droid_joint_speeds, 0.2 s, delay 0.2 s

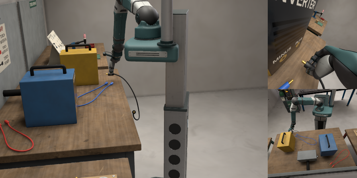R joints 56 68 95 -17 21, 412 -467 911, 18 13 -98, 30 -95 -7, 16, tips 15 33 123, 22 64 125, 5 64 125. Torso joints 867. Base. Camera -217 1565 1507, 21 -92 -32, -98 -21 -3

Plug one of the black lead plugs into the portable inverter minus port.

[0.00, 0.00, 0.00, 0.00, 0.00, 0.99, 0.000, 0.000, 0.000, 0.000, 0.000, 0.000, 0.000, 0.000, 0.000, 0.000, 0.000, 0.000, 0.00]
